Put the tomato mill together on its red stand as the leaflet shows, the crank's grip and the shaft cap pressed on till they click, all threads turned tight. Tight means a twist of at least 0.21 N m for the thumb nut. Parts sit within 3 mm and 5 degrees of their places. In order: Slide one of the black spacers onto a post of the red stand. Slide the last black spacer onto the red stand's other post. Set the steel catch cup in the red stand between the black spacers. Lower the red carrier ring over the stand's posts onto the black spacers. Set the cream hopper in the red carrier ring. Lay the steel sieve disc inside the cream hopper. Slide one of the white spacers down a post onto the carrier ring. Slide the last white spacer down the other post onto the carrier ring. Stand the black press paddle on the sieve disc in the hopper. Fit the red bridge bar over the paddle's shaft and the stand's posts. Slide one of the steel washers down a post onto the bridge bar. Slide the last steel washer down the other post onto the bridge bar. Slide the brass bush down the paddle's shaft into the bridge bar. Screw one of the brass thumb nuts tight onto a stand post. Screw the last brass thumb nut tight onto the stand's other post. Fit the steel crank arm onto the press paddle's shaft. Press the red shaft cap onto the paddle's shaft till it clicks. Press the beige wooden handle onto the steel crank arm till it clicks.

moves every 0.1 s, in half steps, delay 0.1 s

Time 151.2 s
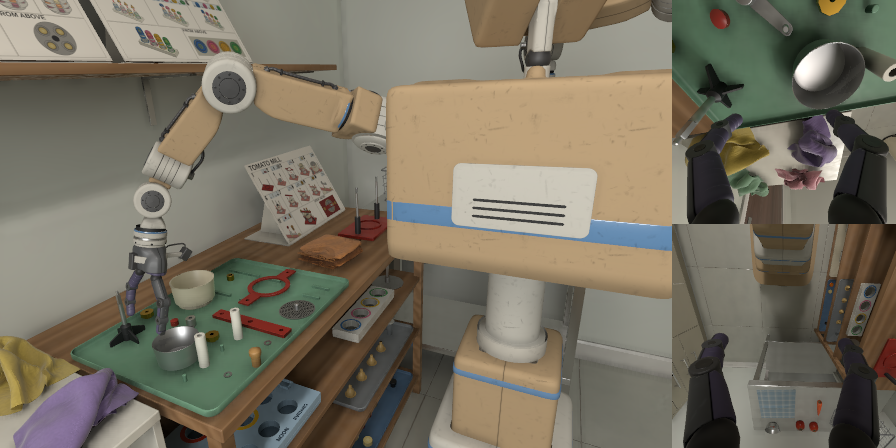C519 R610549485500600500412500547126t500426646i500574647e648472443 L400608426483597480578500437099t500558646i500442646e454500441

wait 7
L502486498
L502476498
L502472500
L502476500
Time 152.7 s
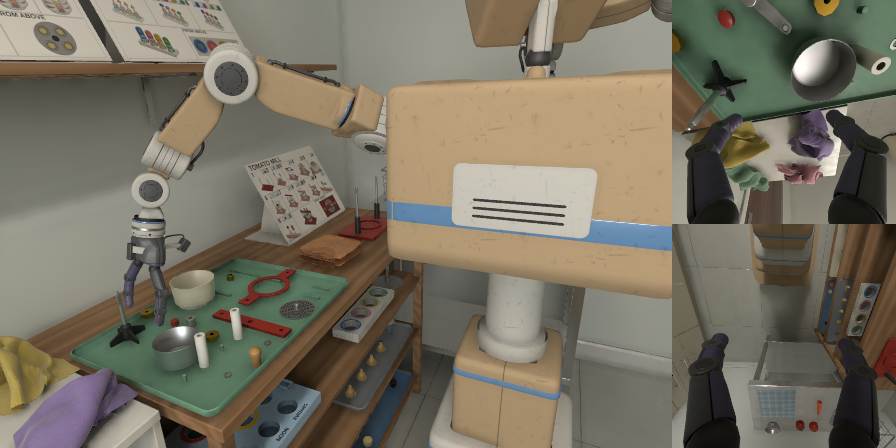C519 R610549485500600500412500547126t500426646i500574647e648472443 L401603426483597480578500437099t500558646i500442646e455497441

B499499500
B492495500
B480487500
B468479500
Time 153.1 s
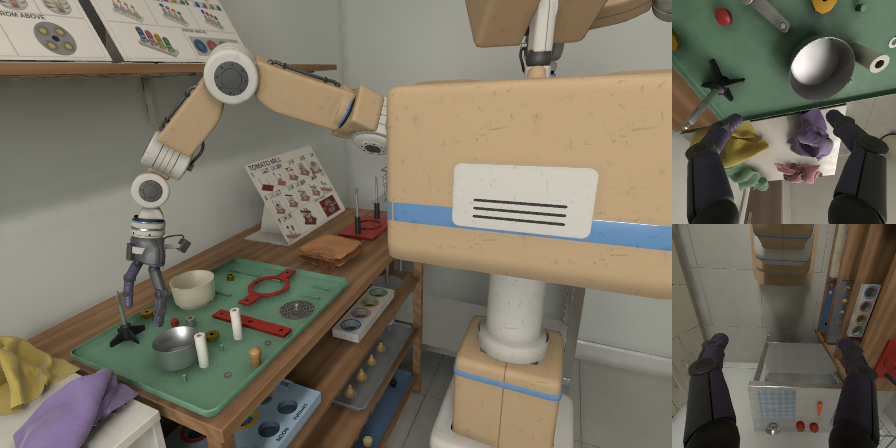C519 R610549483500600499412500547126t500426646i500574647e648472441 L401603424483596480578500437099t500558646i500442646e455497439

B460473500
B455470501
B458472501
B466477500
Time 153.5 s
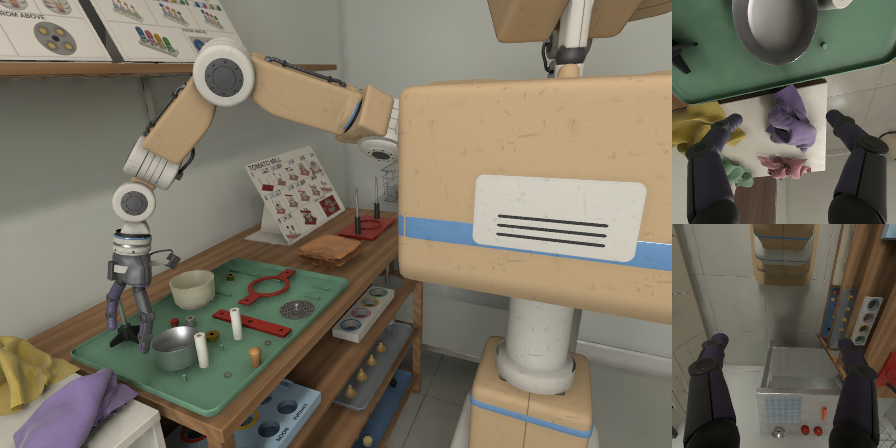C519 R612549461500600500412500547126t500426646i500574647e651471422 L403603402483597480578501437099t500558646i500442646e457496420

B477484500
hold
hold
hold
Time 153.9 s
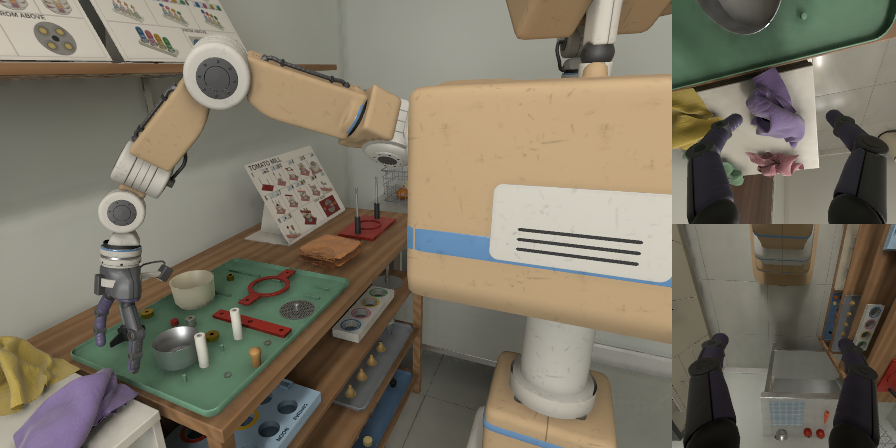C519 R613549452500600500412500547126t500426646i500574647e651472411 L404603393484597480578500437099t500558646i500442646e458497409

hold
L503496493500500500500
hold
hold
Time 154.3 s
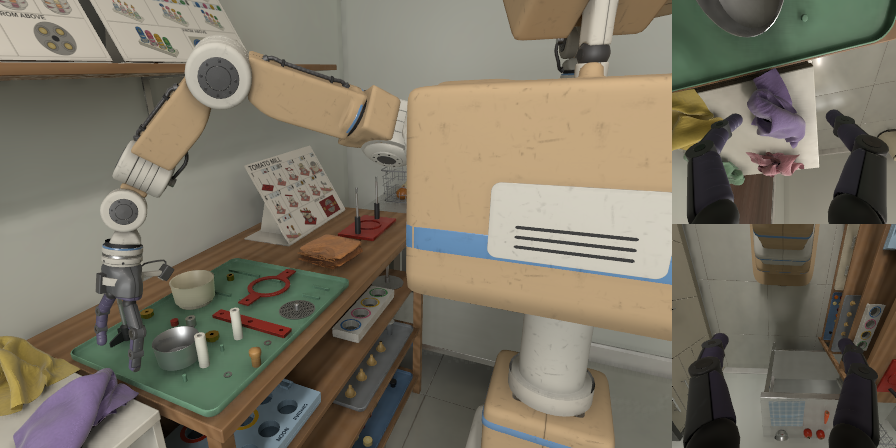C519 R613549452500600500412500547126t500426646i500574647e651472411 L404603393484597480578500437099t500558646i500442646e459497408

hold
L502494500
L504492501
L508496511502502500500
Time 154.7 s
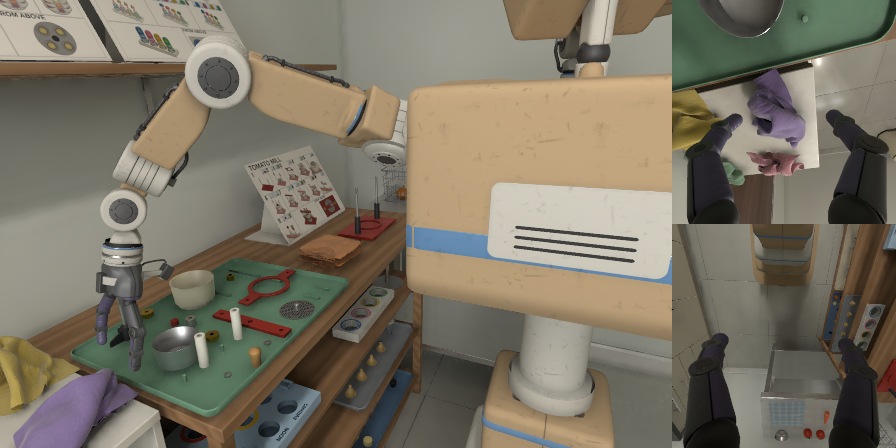C519 R613549453500600500412500547126t500426646i500574647e651472411 L404603394484597480578500437099t500558646i500442646e458497409

L512502524504506497500
L518508540507514493500
L522512553510524488500
L526514567516532485500
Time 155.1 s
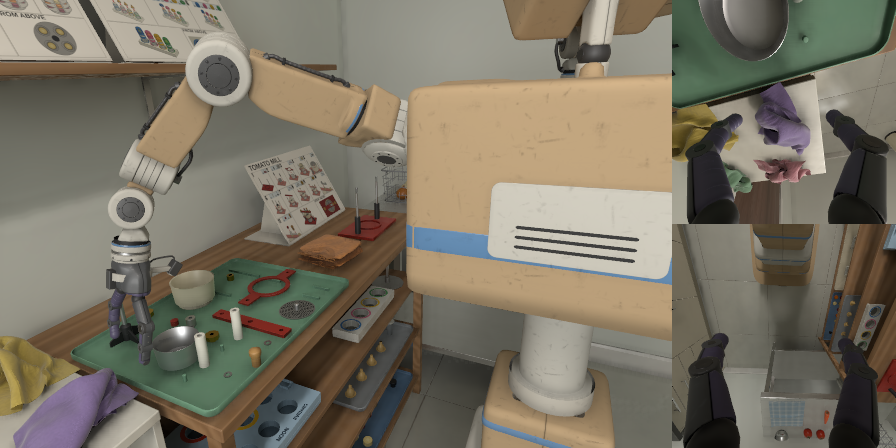C519 R613549453500600500412500547126t500426646i500574647e651472411 L407604400486598484573500432099t500558646i500442646e459496409

L529514572518536483500
L529510570515534481500
L526504563512530484500
L519500548508520489500
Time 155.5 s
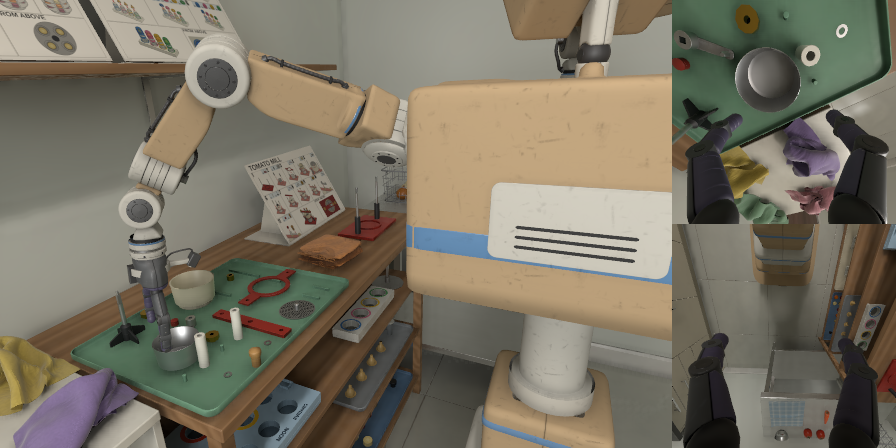C519 R613549453500600500412500547126t500426646i500574647e651472411 L412607416495600497554500416099t500558646i500442646e458496412

L515500532505512493500
L509500517
L505502505
L502500500
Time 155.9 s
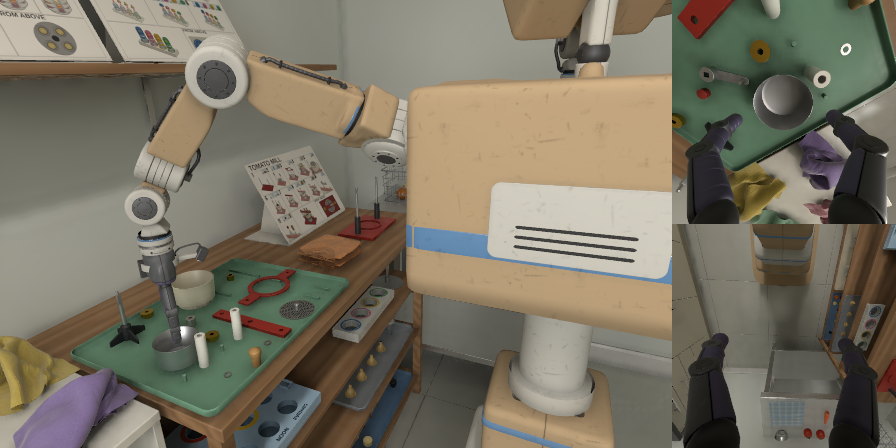C519 R613549453500600500412500547126t500426646i500574647e651472411 L415608422500600500547500412099t500558646i500442646e457496414

hold
hold
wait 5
L502512498500500498500
L502528498
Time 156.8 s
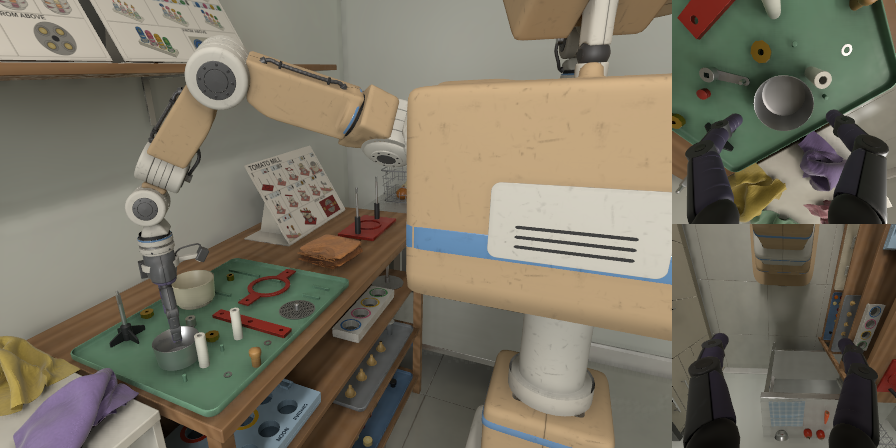C519 R613549453500600500412500547126t500426646i500574647e651472411 L415608422500600500548500412099t500558646i500442646e457497414

L500540498
L500542498
L502534498
L502522498
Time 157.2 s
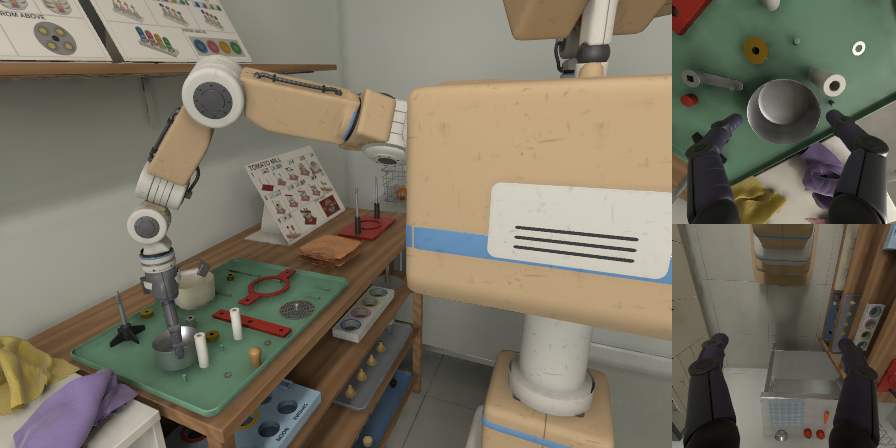C519 R613549453500600500412500547126t500426646i500574647e651472411 L415617422501600500548500412099t500558646i500442646e455503414

L502510498
hold
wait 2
Lt500494500i500506500
hold
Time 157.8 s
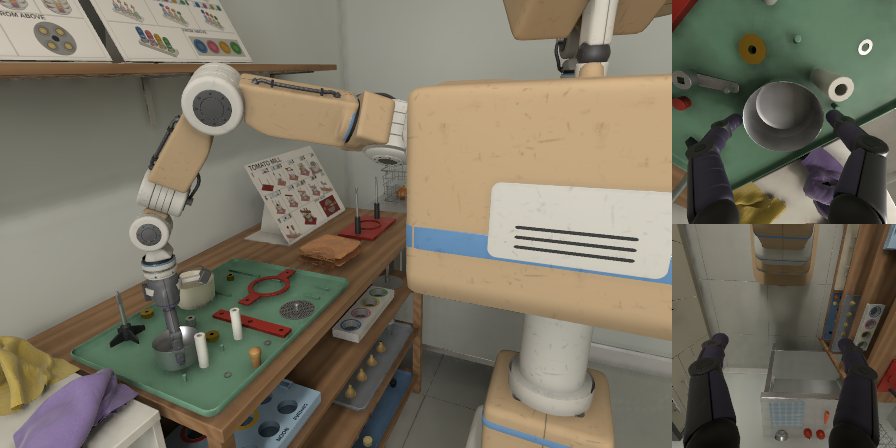C519 R613549453500600500412500547126t500426646i500574647e651472411 L415620422500600500548500412099t500558646i500442646e454506415

Li500506500
Li500506500
Li500506500
Lt500499500i500506500
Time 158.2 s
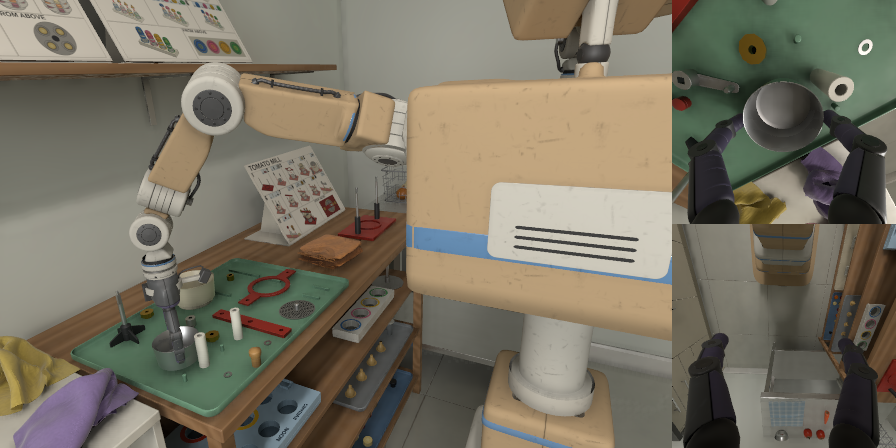C519 R613549453500600500412500547126t500426646i500574647e651472411 L415620422500600500548500412086t500552646i500450646e454506415

Lt500497500i500506500
Lt500496500i500501500
Lt500497500i500506500
Lt500492500i500514499
Lt500487500i500523498
Lt500486500
Lt500483499i500523497
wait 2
L502476500
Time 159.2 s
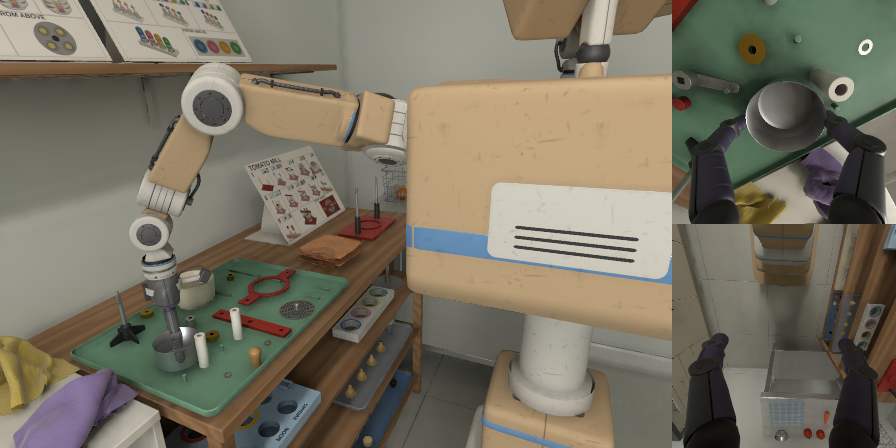C519 R613549453500600500412500547126t500426646i500574647e651472411 L415620422500600500548500412079t500550646i500455646e454506415

L499454508
L495440535500502500500
L492440568
L502454591500502500500e503476556
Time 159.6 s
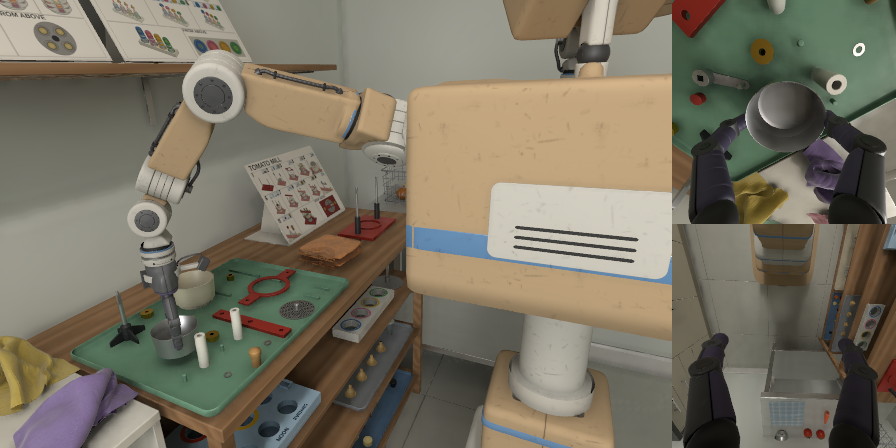C519 R613549453500600500412500547126t500426646i500574647e651472411 L414612425500600500547500412079t500550646i500455646e455501416

L515468601500502500500e503482558
L533478598502504500500e506482550
L549480594502504500500e508482539
L566480585
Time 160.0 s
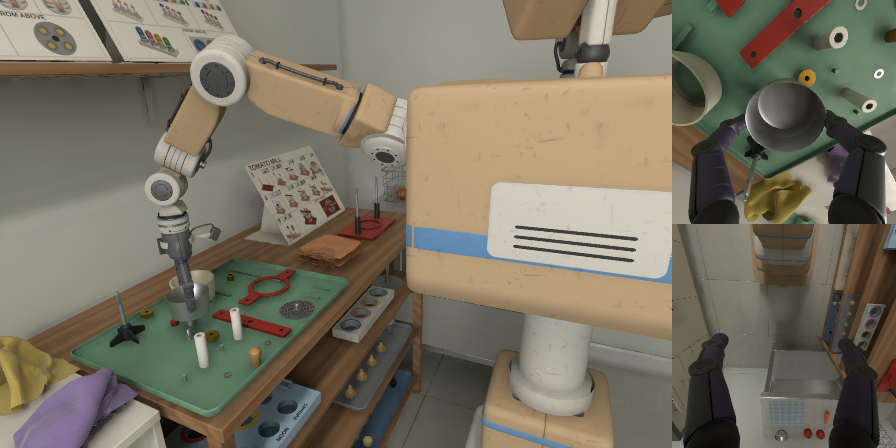C519 R613549453500600500412500547126t500426646i500574647e651471411 L417605446500600499545499411079t500550646i500455646e457495427

L575480580500504500500
L584480570
L589482563502504500500
L593482555502504500500
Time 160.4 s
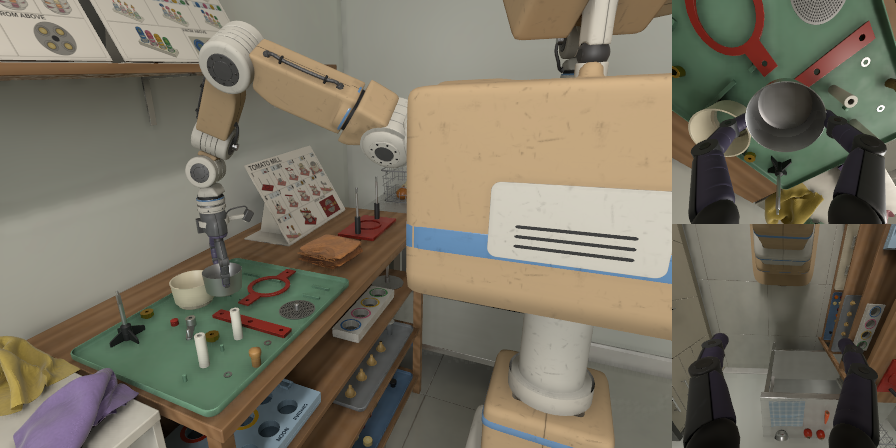C519 R613549453500600500412500547126t500426646i500574647e651471411 L432602463500600499543499410079t500550646i500455646e459490433

L596482548
L602482543502504498500
L603482539
L604484533500504498500
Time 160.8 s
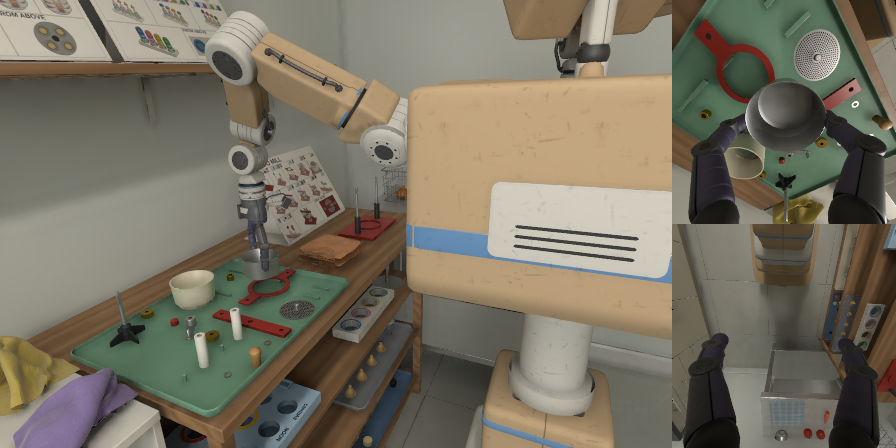C519 R613549453500600500412500547126t500426646i500574647e651471411 L453598474499600500541500409079t500550646i500455646e461487436

L599488525
L579494516
L550500509
L527500502
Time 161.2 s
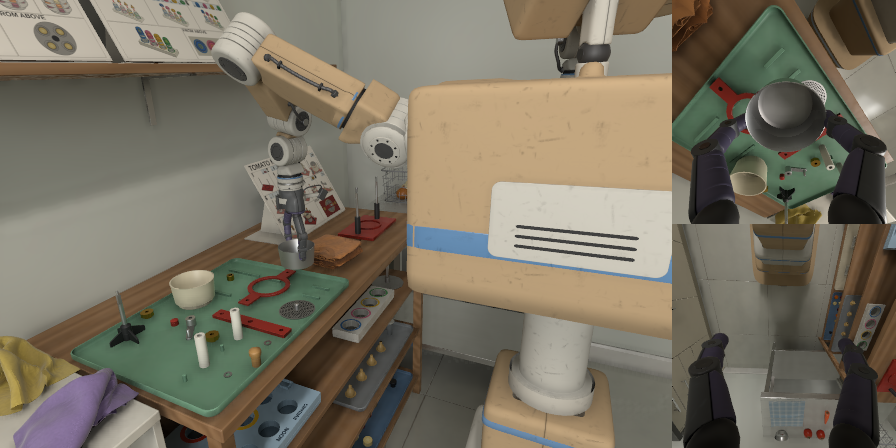C519 R613549453500600500412500547126t500426646i500574647e651471411 L472596480500600499539500408079t500550646i500455646e462488441

hold
hold
hold
hold
hold
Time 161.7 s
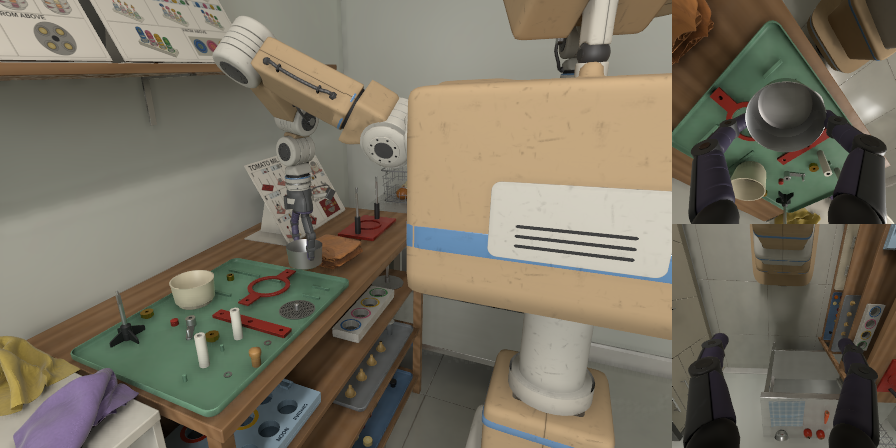C519 R613549453500600500412500547126t500426646i500574647e651471411 L476597481500600499539499408079t500550646i500455646e462489443

hold
L499498496
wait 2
L502496498
hold
B501500500
B505500500
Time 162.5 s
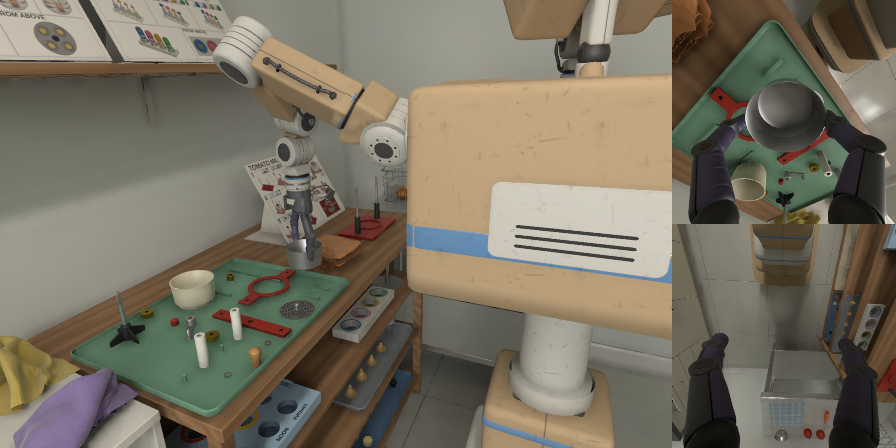C519 R613549453500600500412500547126t500426646i500574647e651471411 L476597481500600499539499408079t500550646i500455646e462489443

B512500500
B519500500
B524500500
B530500500
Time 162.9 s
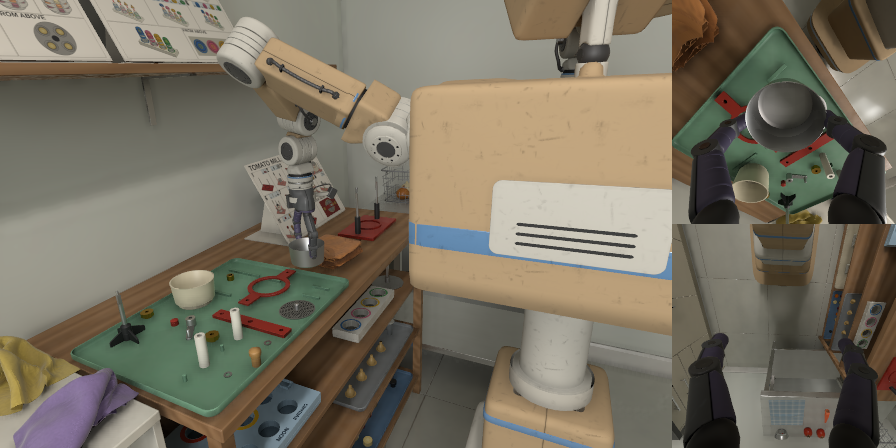C519 R615549456500600500412500547126t500426646i500574647e653471415 L477597484500600500539500408079t500550646i500455646e464489447

B535500500
B540500500
B544499500
B546499500
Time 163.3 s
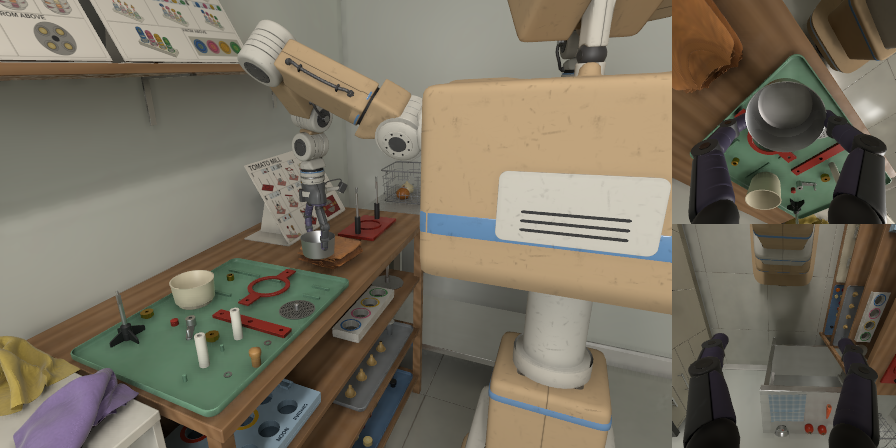C519 R622549469500600500412500547126t500426646i500574647e660471428 L484597497500600500539499408079t500550646i500455646e471489460

B549500500
B551500500
B551500500
B551500500
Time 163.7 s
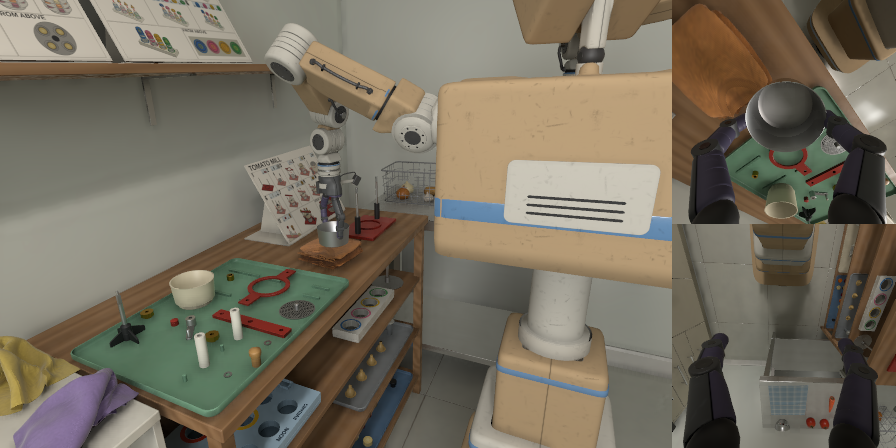C519 R631549488500600500412500547126t500426646i500574647e670471446 L494597515500600499539499408079t500550646i500455646e481489477

B551500500
B547500500
B545500500
B541500500
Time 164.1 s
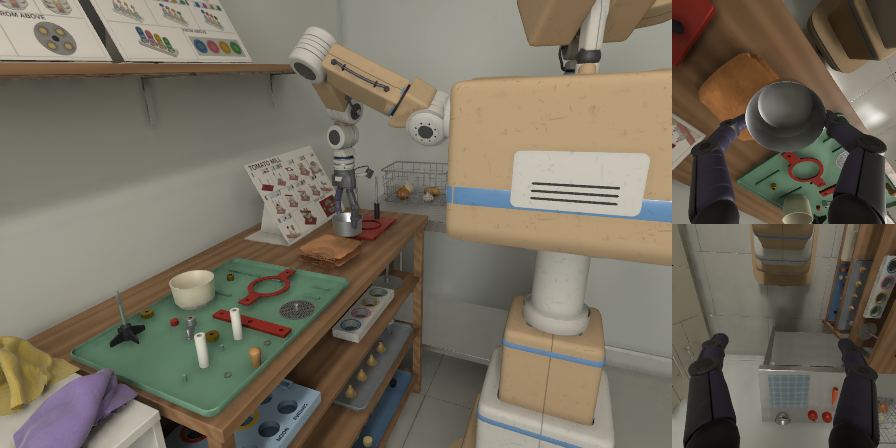C519 R641549506500600500412500547126t500426646i500574647e680471464 L504597534500600499539499408079t500550646i500455646e490489496

B537500500
B532500500
B526500500
B520500500
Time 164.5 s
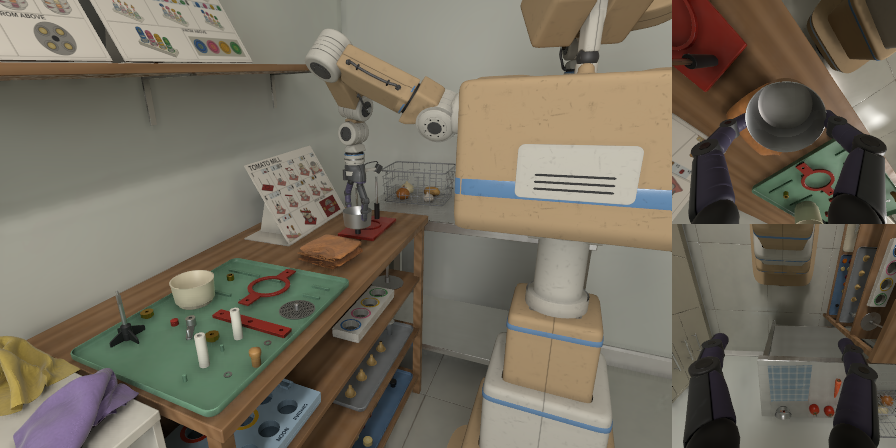C519 R649549520500600500412500547126t500426646i500574647e687471478 L512597548500600499540499408079t500550646i500455646e498489510

B515500500
B508500500
hold
hold
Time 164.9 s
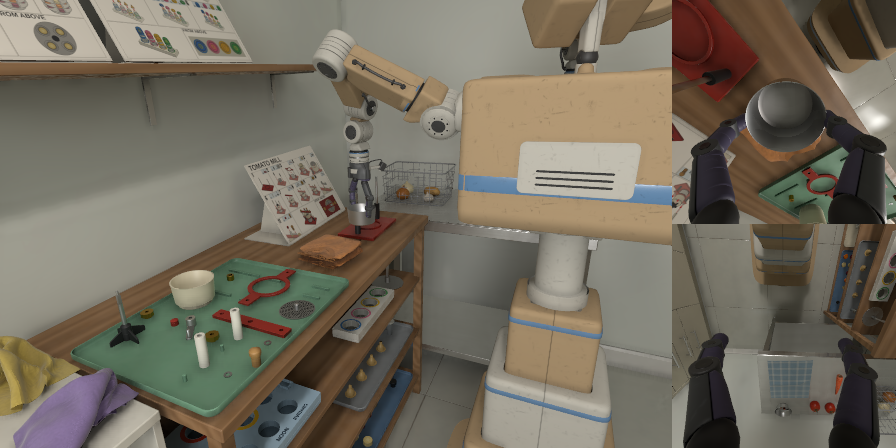C519 R652549526500600500412500547126t500426646i500574647e690471484 L515597554500600499539499408079t500550646i500455646e501489515

hold
hold
hold
L502494498
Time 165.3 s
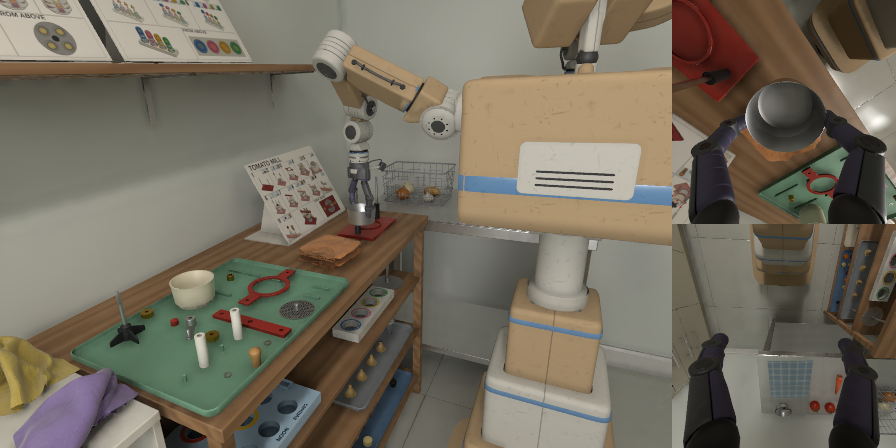C519 R652549526500600500412500547126t500426646i500574647e690471484 L514597553500600500539499408079t500550646i500455646e501489516

L501488496
L502476498
L502466502
L506450511
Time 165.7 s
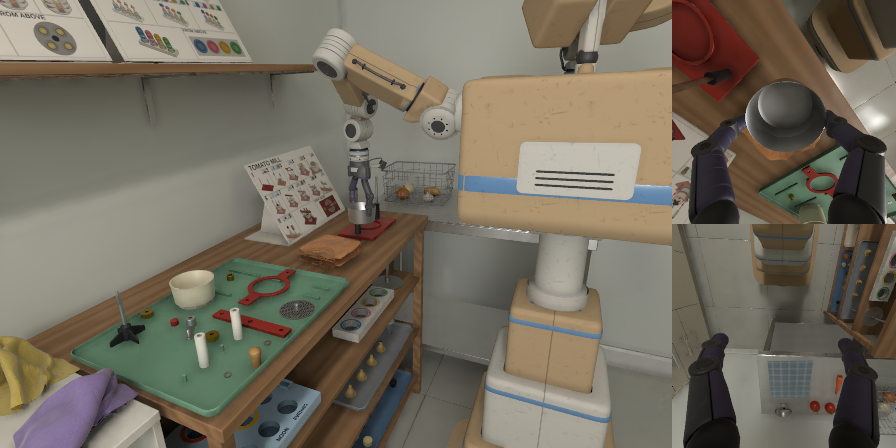C519 R652549526500600500412500547126t500426646i500574647e690471484 L515595553500600500539499408079t500550646i500455646e501487515

L512442524
L525448547
L541462569500502500500
L553488583
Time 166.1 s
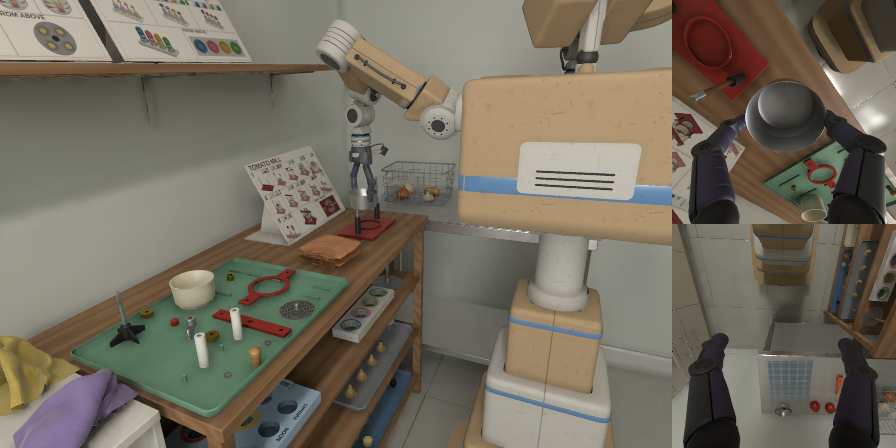C519 R652549526500600500412500547126t500426646i500574647e690471484 L517585559500600500539500408079t500550646i500455646e504483515

L561510584500502500500e522528594
L567524579502502500500e531534596
L570534574e539534593
L556546572504502499500e546534588
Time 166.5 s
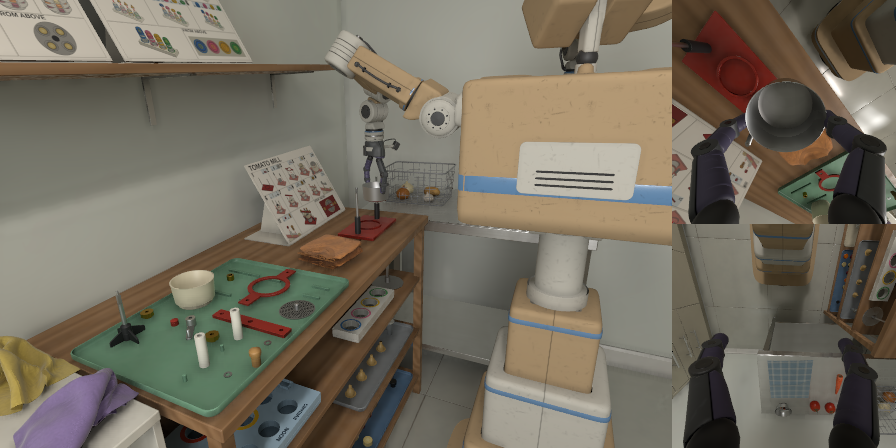C519 R652549526500600500412500547126t500426646i500574647e690471484 L529586577500600499538499407079t500550646i500455646e509488534

L536556573
L494554568
L460550559504504499500
L442538547504504499500
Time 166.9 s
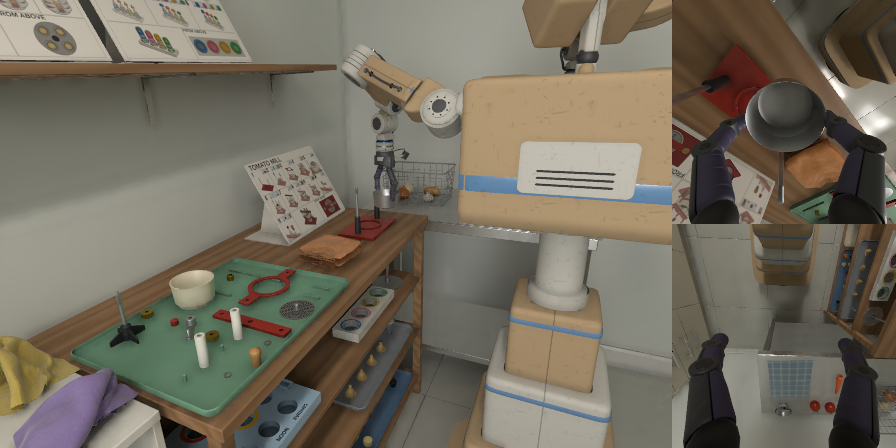C519 R652549526500600500412500547126t500426646i500574647e690471484 L536598592500600499538499407079t500550646i500455646e519495550

L444526533
L455516523
L468508515
L481502507
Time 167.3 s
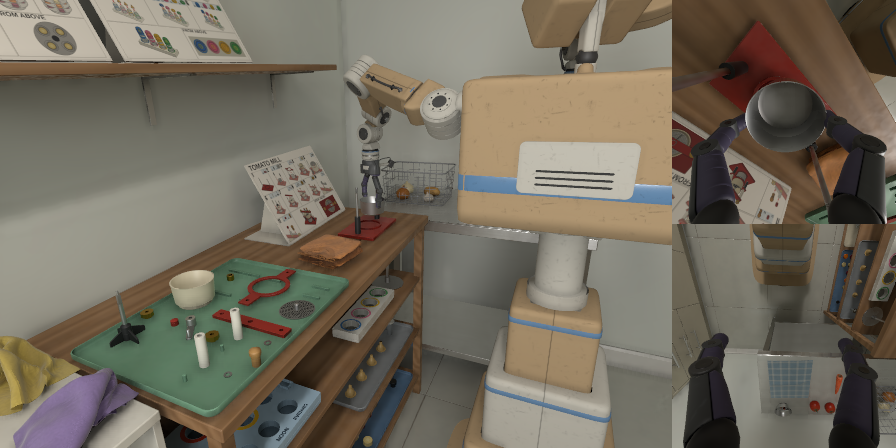C519 R652549526500600500412500547126t500426646i500574647e690471484 L525605601500600499536499407079t500550646i500455646e520502554

L492500501
L498498498
hold
hold
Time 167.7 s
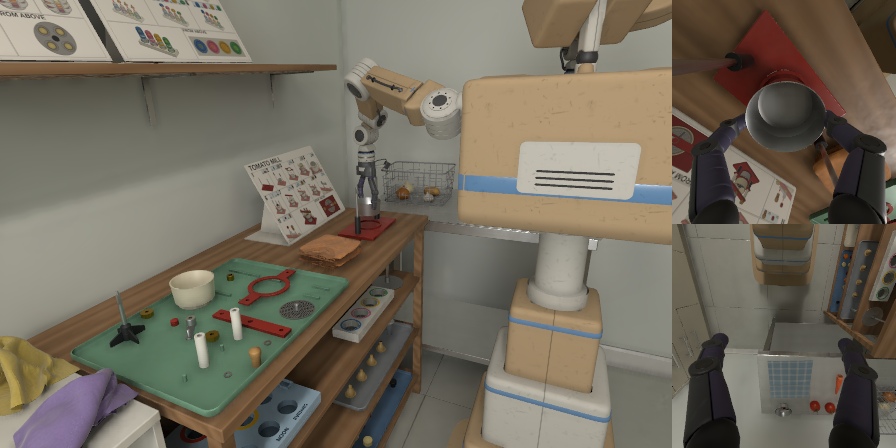C519 R652549526500600500412500547126t500426646i500574647e690471484 L523606602500600500536500407079t500550646i500455646e520503555

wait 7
L501498496
L499500496
L499504496
L499510496500500498500
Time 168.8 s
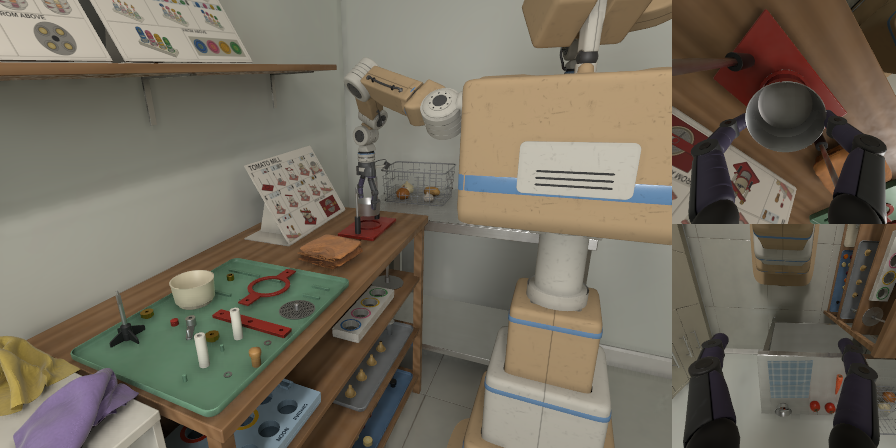C519 R652549526500600500412500547126t500426646i500574647e690471484 L523606602500600500536500407079t500550646i500455646e520503555

L499514496
L499518496500500498500
L499520496
L499520496502500498500
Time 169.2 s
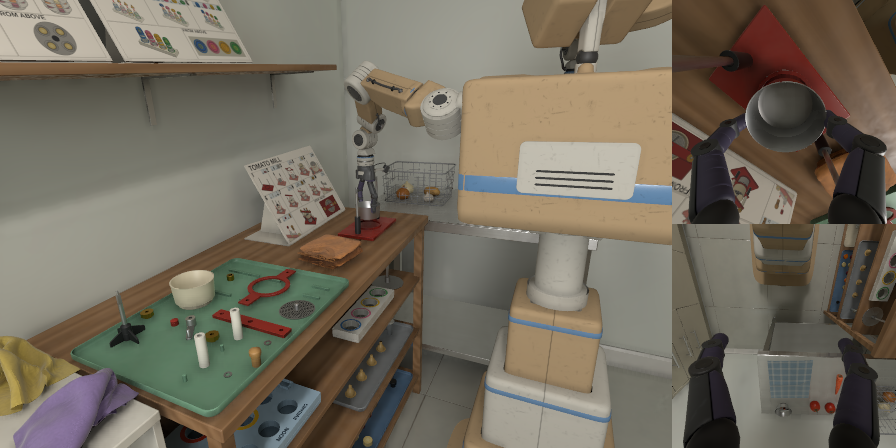C519 R652549526500600500412500547126t500426646i500574647e690471484 L522610602501600500536499407079t500550646i500455646e520505556

L500518498
L502516498
L502512498
L501508496
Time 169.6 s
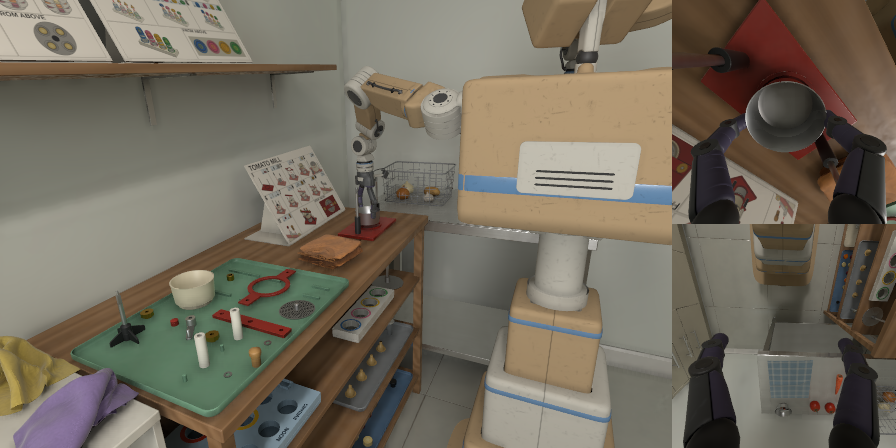C519 R652549526500600500412500547126t500426646i500574647e690471484 L522615602502600500536499407079t500550646i500455646e521509557

L501504496
L501502496
hold
L502498498
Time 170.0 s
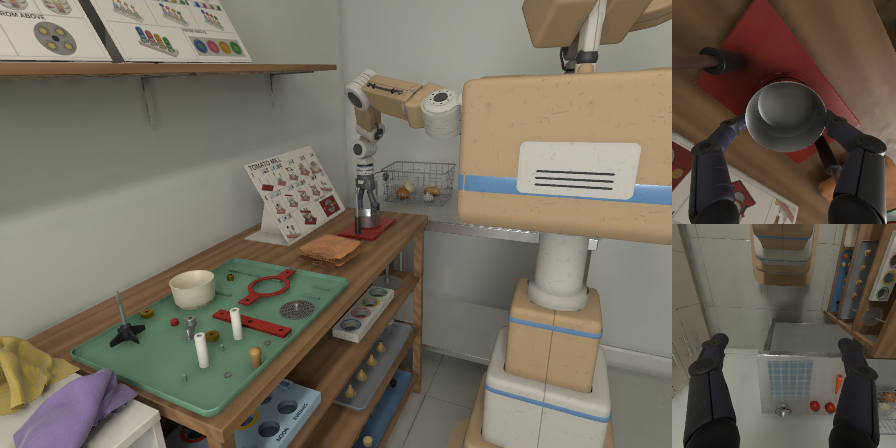C519 R652549526500600500412500547126t500426646i500574647e690471484 L522617602502600500536499407079t500550646i500455646e521510557

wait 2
L499498496
hold
Lt500488500i500517498
Lt500496500i500506500
Lt500501500i500499500
Lt500503500i500497500
Lt500505500i500495500
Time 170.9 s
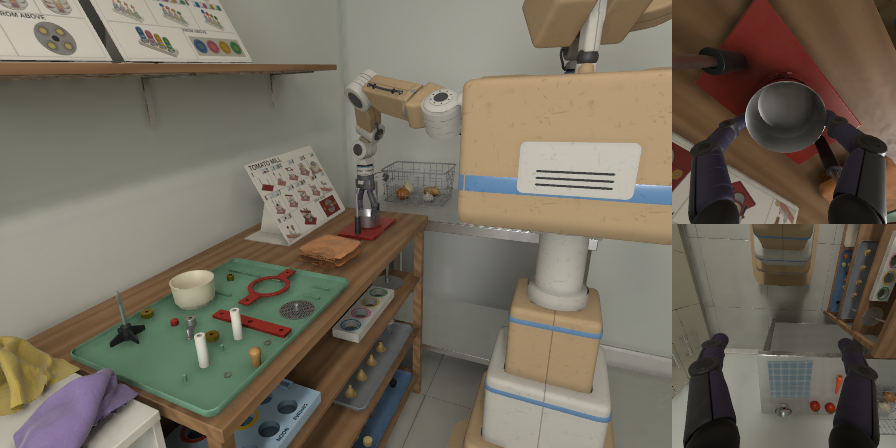C519 R652549526500600500412500547126t500426646i500574647e690471484 L522617602502600500536499407081t500551646i500453646e521510558

Lt500507500i500491500
Lt500503500i500493500
Lt500499500i500496500
Lt500498500
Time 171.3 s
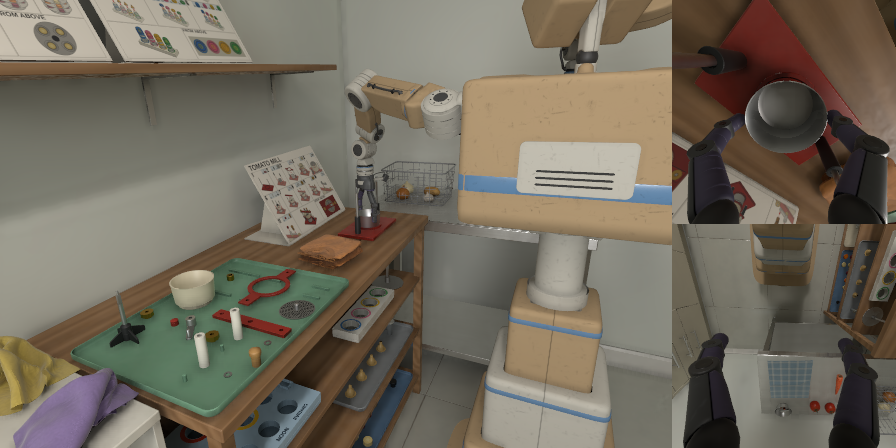C519 R652549526500600500412500547126t500426646i500574647e690471484 L522618602502600500536499407095t500557646i500445646e521510558

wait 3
L501492496t500505500i500494500
L501488496t500514501i500484500
L501478496
L502464498i500491500
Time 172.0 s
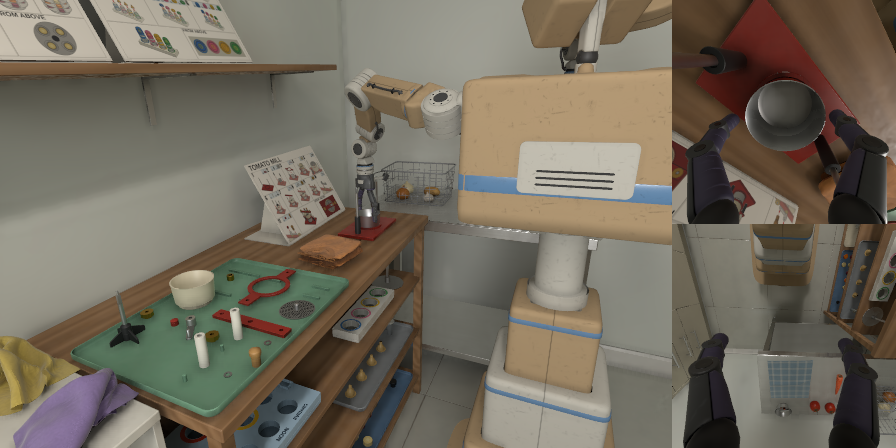C519 R652549526500600500412500547126t500426646i500574647e690471484 L522616602502600500536499407115t500566647i500434647e521510557

L499446494t500505499
L497430490t500502499
L491414483
L486406472e491446467
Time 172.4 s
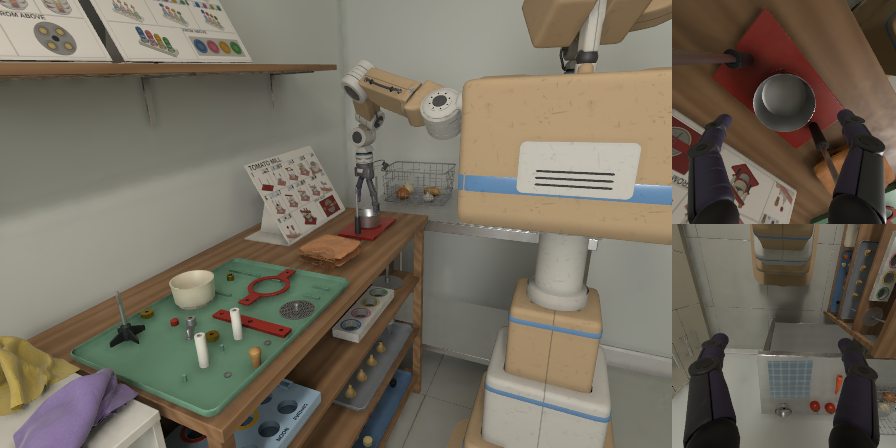C519 R652549526500600500412500547126t500426646i500574647e690471484 L522605601502600501536500407126t500572646i500429647e518504554

L475406455498502502500
L465412441
L454428426
L447444415498502500500
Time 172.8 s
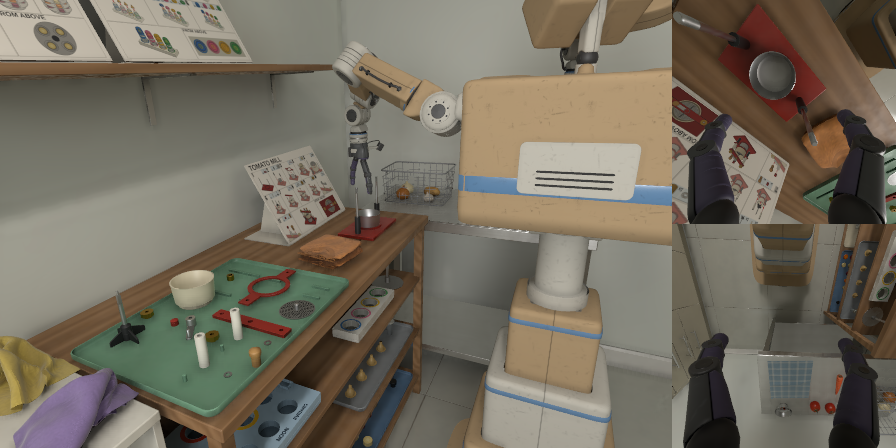C519 R652549526500600500412500547126t500426646i500574647e690471484 L516587592502600501535500406126t500571646i500429647e513493543

L441462408e472468421
L441478404496502503500
L440490400496502503500
L441500404498504500500
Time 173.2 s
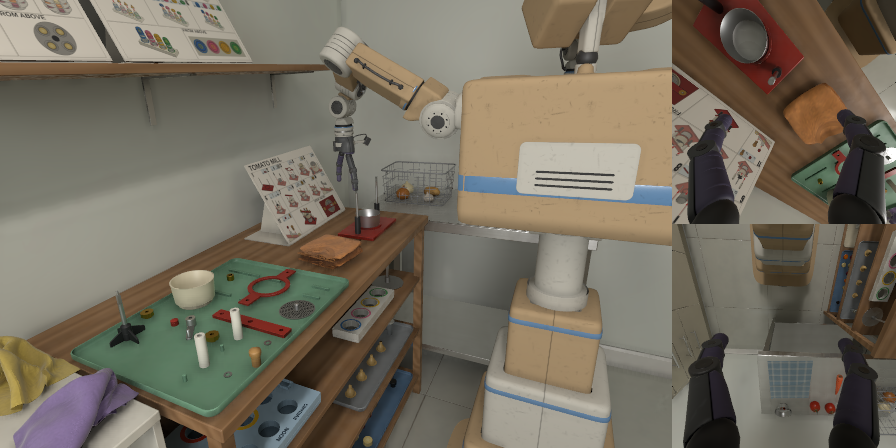C519 R652549526500600500412500547126t500426646i500574647e690471484 L503581574501600501534500406126t500571646i500429647e506486524

L438506402
L439510404498502502500
L441516406498502502500
L443520406
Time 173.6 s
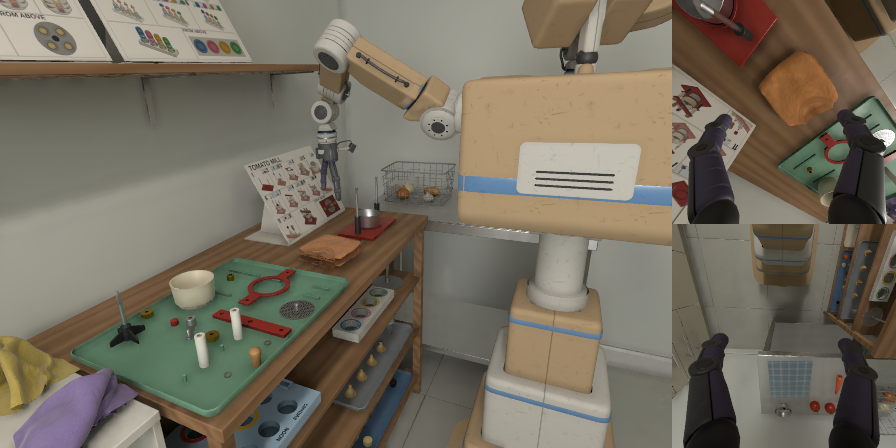C519 R652549526500600500412500547126t500426646i500574647e690472484 L490583554501600500532500405126t500571646i500429647e503484508

L443522408
L441526408500502502500e498504460
L441528408
L444530409498502502500
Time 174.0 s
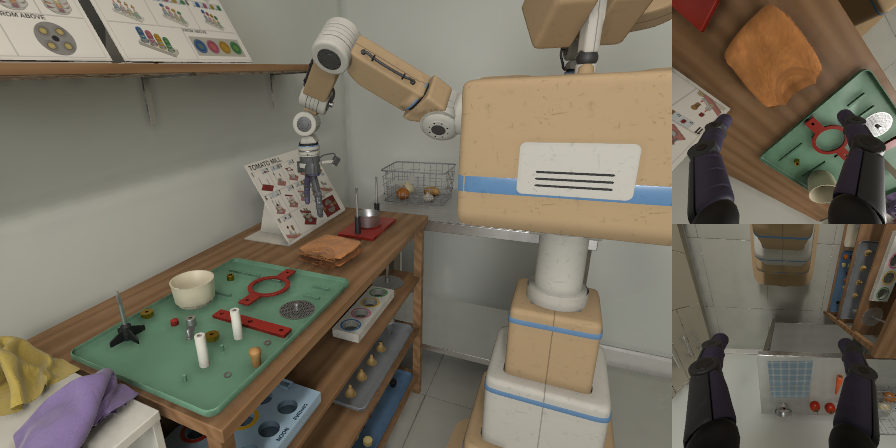C519 R652549526500600500412500547126t500426646i500574647e690472484 L478589535501600500530500405126t500571646i500429647e502484497

L446532411498502502500
L446536411
L446536411500502500500
L446538413500504500500
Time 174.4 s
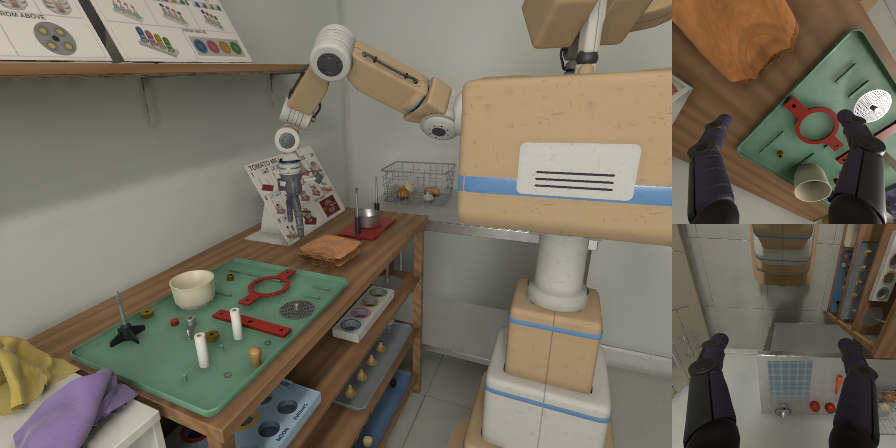C519 R652549526500600500412500547126t500426646i500574647e690472484 L466597517500600500529500404126t500571646i500429647e500488490

L449540417
L452540424
L460534435
L467532442
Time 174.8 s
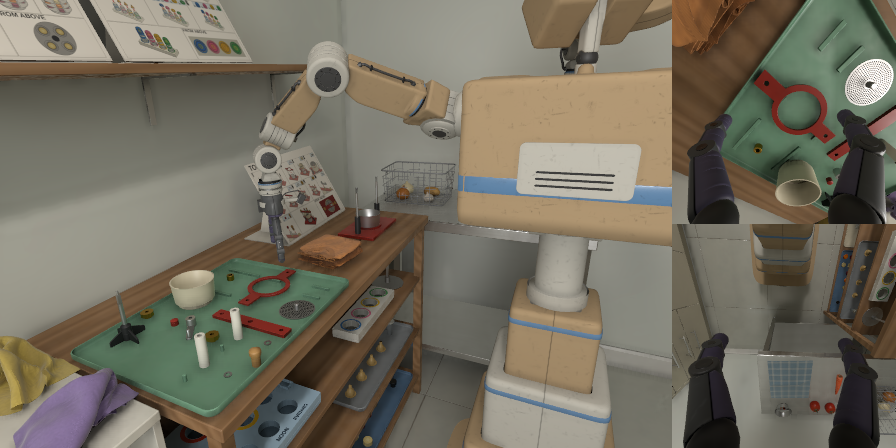C519 R652549526500600500412500547126t500426646i500574647e690472484 L455606501501600500527500404126t500571646i500429647e497496485

L476526459
L486520474
L494512485
L497504494
